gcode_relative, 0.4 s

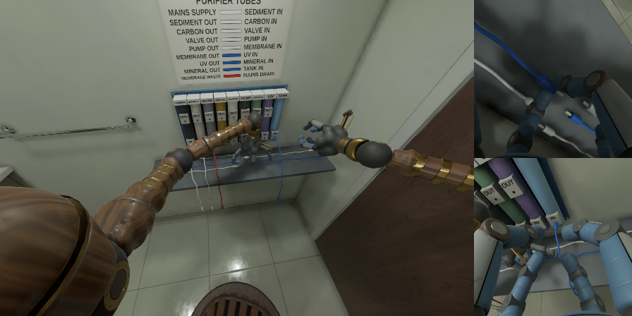R 777 -140 1160, 78 51 -37, -9 -49 -87, 39, tips 0 -29 179, 30 0 179, 0 30 178, -30 0 179. L 820 118 884, 0 0 -100, -92 -40 0, 8, tips 0 14 177, 127 0 172, 0 -13 177, -118 0 176. Base. Head 15 44. Camera 117 20 1586, 69 19 -70, 26 -97 0

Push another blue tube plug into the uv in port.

T1 G91 G1 X0.0 Y0.0 Z0.0 A0.0 B0.0 C0.0 S39.6
T2 G91 G1 X-0.3 Y-0.1 Z2.7 A0.0 B0.0 C0.0 S0.0
T2 M100 (index) -4.9 0.0 2.7
T2 M100 (ring) 1.0 0.0 0.6
